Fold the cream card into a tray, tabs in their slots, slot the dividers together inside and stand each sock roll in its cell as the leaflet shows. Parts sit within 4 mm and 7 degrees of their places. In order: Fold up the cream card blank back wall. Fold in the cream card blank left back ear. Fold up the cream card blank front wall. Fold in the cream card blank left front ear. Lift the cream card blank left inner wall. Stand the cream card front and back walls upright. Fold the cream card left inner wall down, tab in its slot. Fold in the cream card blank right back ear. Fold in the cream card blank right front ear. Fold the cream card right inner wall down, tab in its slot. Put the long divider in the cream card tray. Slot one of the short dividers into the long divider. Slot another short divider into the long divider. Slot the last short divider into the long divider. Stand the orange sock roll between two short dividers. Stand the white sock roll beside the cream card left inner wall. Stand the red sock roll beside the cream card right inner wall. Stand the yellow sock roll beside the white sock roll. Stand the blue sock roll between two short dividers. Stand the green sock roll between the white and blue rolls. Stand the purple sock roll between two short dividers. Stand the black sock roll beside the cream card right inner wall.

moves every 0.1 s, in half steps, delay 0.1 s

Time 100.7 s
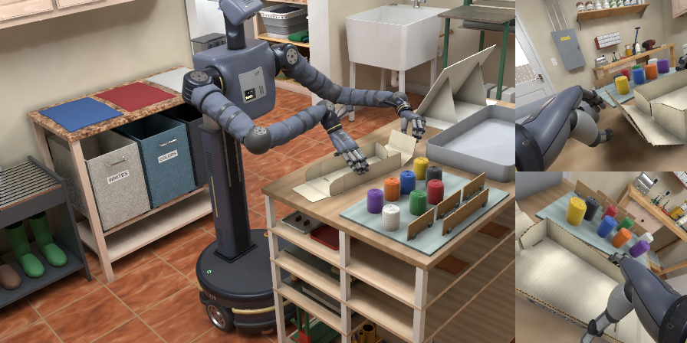C527 R569732704506600506554502416096t515467609i521627610m504626612r487625610l471619591e488687673 L632731742486577438454551573041t515481624i523426625m506425625r490460566l479461560e570711839

L483518489498478506500
L479514486496480504500
L473510482496484504500
L472506480498488504500
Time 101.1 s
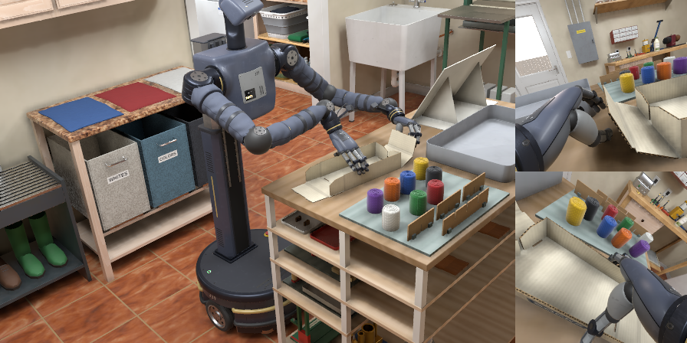C527 R569732704506600506554502416096t515467609i521627610m504626612r487625610l471619591e488687673 L629735739493575434441550563041t515481624i523426625m506425625r490460566l479461560e564713843

L474500480500498500500
L477490482500506498500
L483484485500512498500
Rr501497502 L487482487500514496500
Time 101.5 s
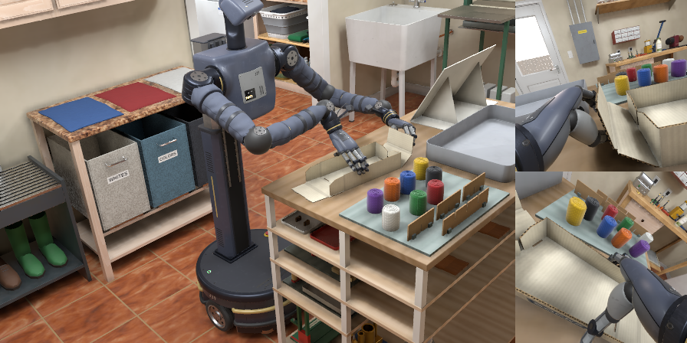C527 R569732704506600506554502416096t515467609i521627610m504626612r487625610l471619591e488687673 L623734735493575434441550563041t515481624i523426625m506425625r490460566l479461560e563713844

L487482487500518496500
L485484485500522494500i501499500
Rr501496502 L485486483501524492500
L486486481503526492500
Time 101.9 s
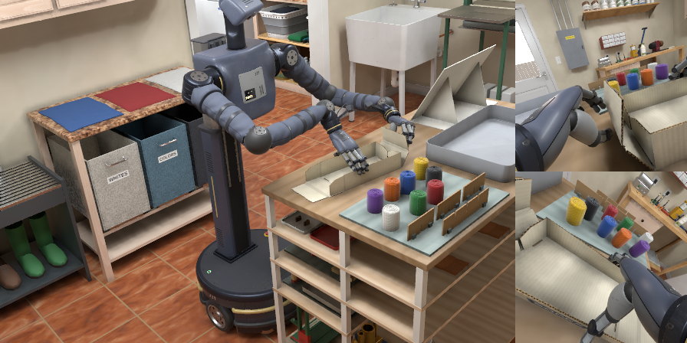C527 R569732704506600506554502416096t515467609i521627610m504626612r488625610l471619591e488687673 L620730733487575435452552570041t515481624i524425625m506425625r490460566l479461560e565713842

L489490485502520494500
L495496492
Ri499499500
Rt500504503
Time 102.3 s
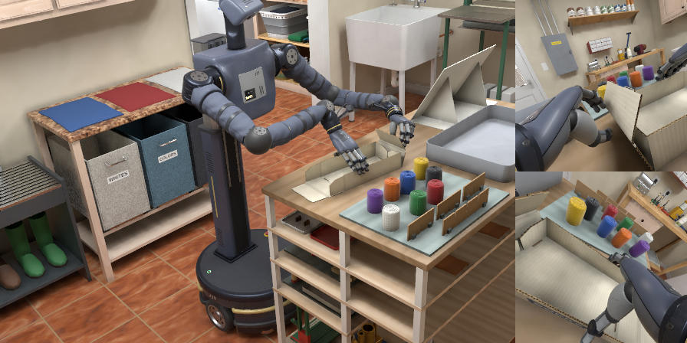C527 R569732704506600506554502416096t515466609i521627610m504626612r488625610l471619591e488687673 L618728730483576438462553576041t515481624i524425625m506425625r490460566l479461560e568713838

hold
Ri500499501 L500500500
L498500498500504498500
L497496492498514494500
Rt499503502 L491492483495524490500
L490488479493532485500
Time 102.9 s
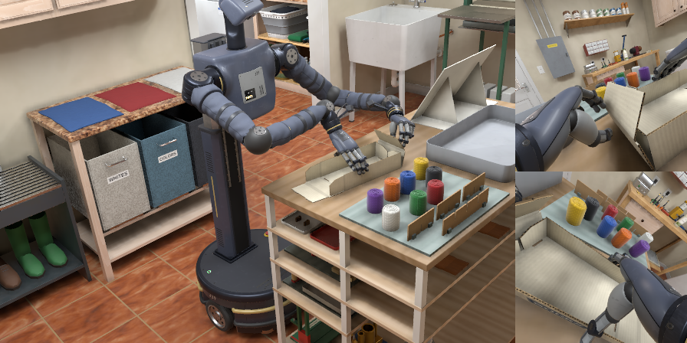C527 R569732704506600506554502416096t516467610i521627609m504626612r488625610l471619591e488687673 L618728729481576438468555578041t515481624i524425625m506425625r490460566l479461560e568713837

L490488479493534485500
Rr500497502 L490490481497536486500i499500500
L489494483499536488500
L491496485499536488500
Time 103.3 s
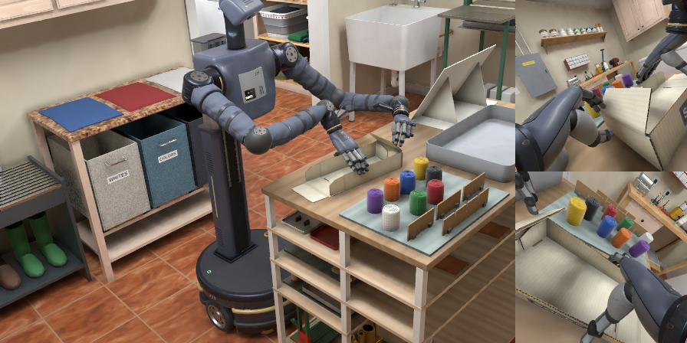C527 R569732704506600506554502416096t515467610i521627609m504626612r487625610l471619591e488687673 L615726725473576441495560580041t515481624i523425625m506425625r490460566l479461560e572714827

Rr501496502 L493498485501536490500
L491498485503536490500i501500500
L491498485503536488500
Ri501498501 L491498485501536488500
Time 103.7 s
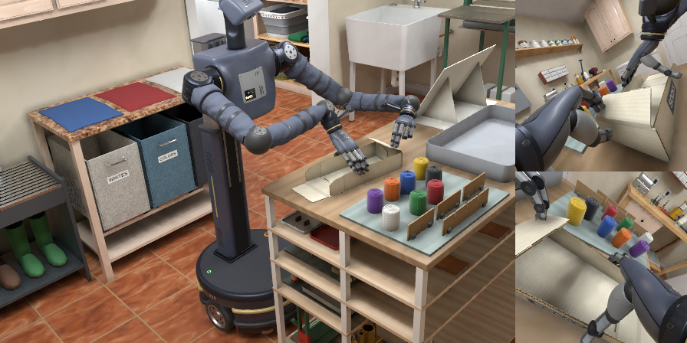C527 R569732704506600506554502416096t515467610i521627609m504626612r488625610l471619591e488687673 L613725723465579450520559578041t515481624i523425625m506425625r490460566l479461560e578710817

L493498485501536488500
L495500490503536486500
L495500492503536484500
L495500492503534484500
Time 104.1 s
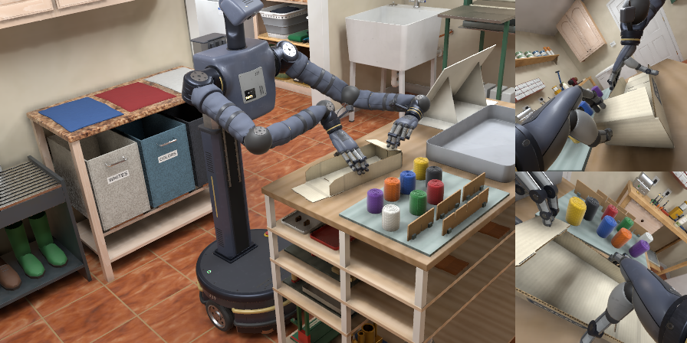C527 R569732704506600506554502416096t515467610i521626610m504626612r488625610l471619591e488687673 L611725721461583460546555570041t515481624i524425625m506425625r490460566l479461560e584704805

L495500492501534484500
L495502492501536484500
L493502491505534482500m500499501
Rt499503501 L491506491512526479500
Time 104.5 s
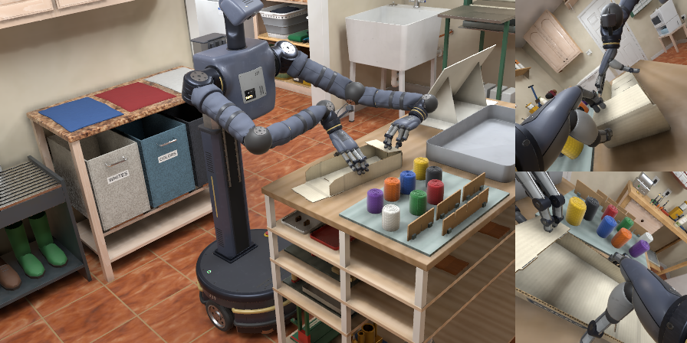C527 R569732704506600506554502416096t515467610i521626610m504626612r488625610l471619591e488687673 L610725719462588471568548555041t515481624i524425625m506426625r490460566l479461560e587697794

L489510491516518475500
Ri500499501 L489514493518512471500m501500501
L491516493519504469500
Rt500504503r500497501 L492516495519500469500e505502516
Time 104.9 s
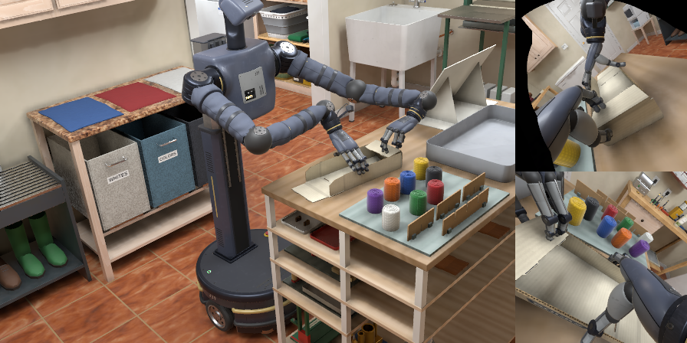C527 R569732704506600506554502416096t515466608i521627610m504626612r488624610l471619591e488687673 L609727719477596486582527550042t515482624i524425625m506425626r490460566l479461560e588693789

L494514496516500475500e505496514
L496508498509500487500t500498500e503498506
Rr500498501
L500504500m499500500
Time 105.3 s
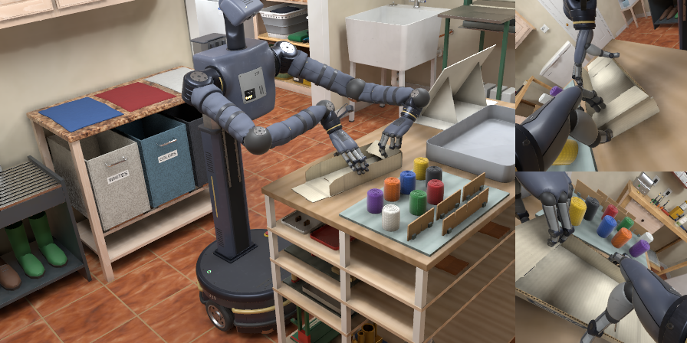C527 R569732704506600507554502416096t515467609i521627610m504626612r487625610l471619591e488687673 L608729718491599495585510552042t515483624i524425625m507425626r490460566l479461560e589693792

L500504500500500500500t500497500
Rt499503502 L500504500502500498500t500499500i500505500m499501499
L500508498505500492500
L500514498507500487500
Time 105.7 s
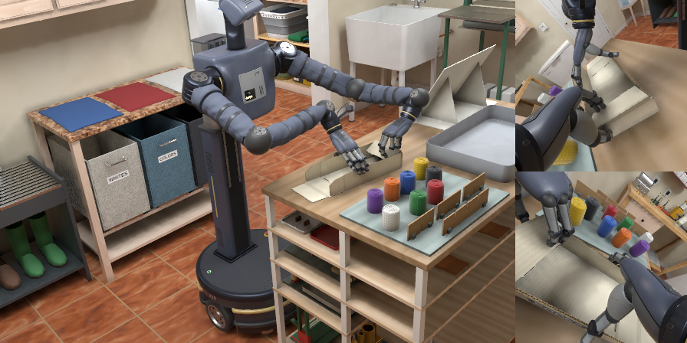C527 R569732704506600507554502416096t515467609i521627610m504626612r487625610l471619591e488687673 L608730718493600496585508552041t515483625i524427625m506425625r490460566l479461560e589693792

Rm500499501 L500516500511500483500t500494499i499501500m500502500
L502516500511498483500t501491499i499501500m500503500r500500498l500500498
Ri500499501 L504514500509498485500i500502500m500504500r500500497
L504512502507500487500i500504499m500503499l501500497
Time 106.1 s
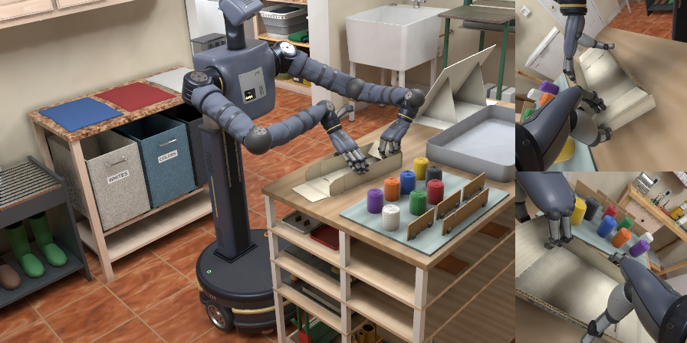C527 R569732704506600506554502416096t515466609i521627610m504626612r487625610l471619591e488687673 L609733719505600503585494553036t515479624i523429625m506427625r490460565l479461559e589693792

L504510502507500489500t500493499i500505499m500504499r500500497l501499498
L504508502505500492500t500493499i499505499m500504499r500499498
Rt499503501 L504506502502500496500r500499498l500499498
Lt500493498i500505499m500504499r500499498
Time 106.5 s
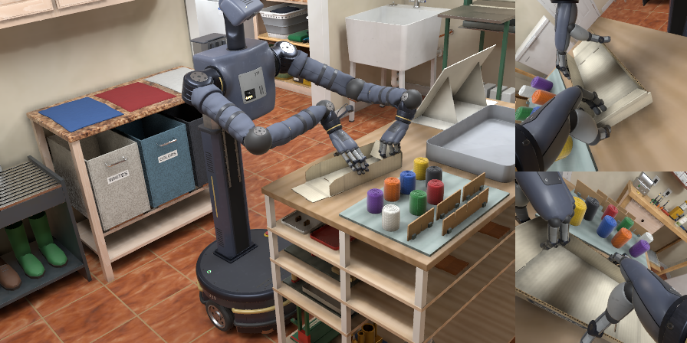C527 R569732704506600506554502416096t515466609i521627609m504626612r487625610l471619591e488687673 L610734719512599507584486552027t515474624i523433625m506432624r490459562l479460556e589693792

Rr501498501 L502504500t500492498i500506499m500504499r500499498l500499498
Lt500491498i500507499m500504499r500499498
Ri499498501 Lt500491498m500504499l500500498
Lt500489498i499507498m500505499r500500498l500500499
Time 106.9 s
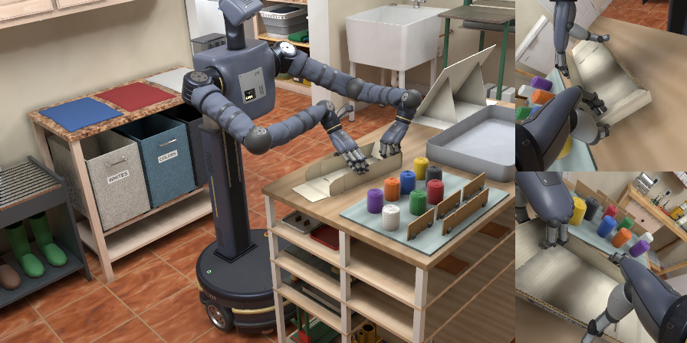C527 R569732704506600507554502416096t515466608i521627609m504626612r488625610l471619591e488687673 L610734719512599507584486552023t515472623i524435625m506434624r490458560l479459554e589693793

Lt501487497i499508498m500505499l500500499
Ri500499500m500498500 Lt501486497m500506499r499499498l500499499
Rt500504503 Lt501485496i499509498m500507498
Rr500499501 Lt501484496m500508498r500499498l500499499
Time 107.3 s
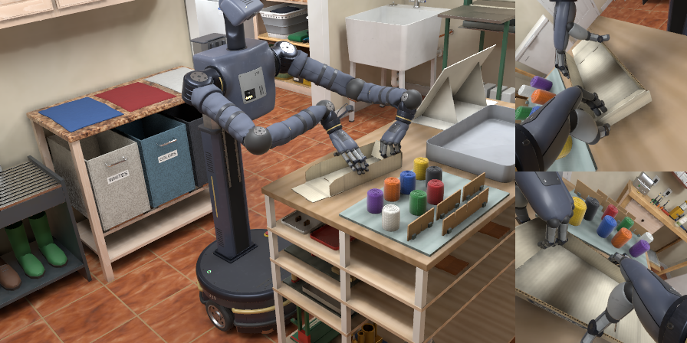C527 R569732704506600507554502416096t515466608i521627609m504625612r488625610l471619591e488687673 L610734719512599507584486552021t515471623i524436625m506435624r490458558l478459553e589693793

Rm500499501 L502502500t501483495i499509497m500508497l500500499
L502502502i499509497
Rr500497501
L502502502
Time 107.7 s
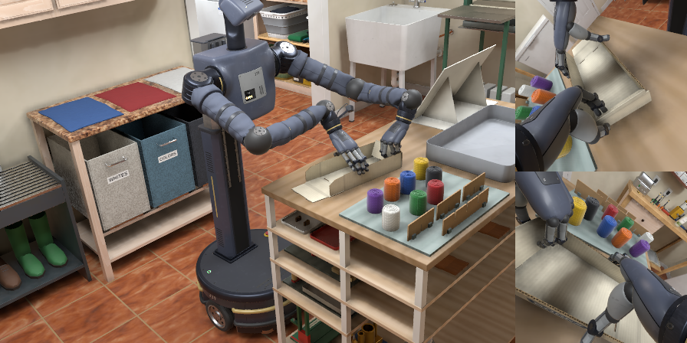C527 R569732704506600507554503416096t515466609i521627609m504626612r487626610l471619591e488687673 L610734720512599507584486552019t515470623i524437625m506436624r490457556l478458551e589693793

Rr500498501
Rr500499500 L504502502
Rt499503502
hold
